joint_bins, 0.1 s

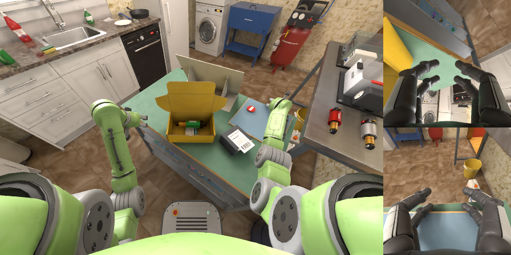R joints 27 24 33 41 153 54 -88, 717 -568 838, 63 -50 -60, -63 -78 0, 60, tips 19 -38 147, 18 38 146, -18 38 146, -18 -38 147. L joints 14 -27 71 91 55 -130 -54, 513 271 922, 52 0 -85, 1 100 0, 30, tips 18 23 146, 18 -23 147, -18 -23 146, -18 23 147. Torso joints 610. Base. Head 0 54. Camera 106 -1 1446, 58 0 -81, 0 -100 0

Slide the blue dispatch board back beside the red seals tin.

127 123 132 132 127 131 128 122 128 128 128 128 128 128 128 128 128 128 128 128 128 128 128 128 128 128 128 60 128 128 128 128 128 128 128 128 128 128 128 128 128 128 128 128 128 128
